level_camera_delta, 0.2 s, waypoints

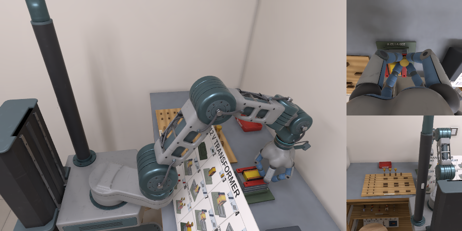R 361 663 531, -2 100 1, -56 -1 -83, 20, tips 0 -19 157, 20 0 157, 0 20 157, -20 0 157. Base. Camera 764, 1 60 80, 100 -2 0

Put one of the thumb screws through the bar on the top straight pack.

R500500500500500500502t500498500i502500500m500502500r498500500 B500500500
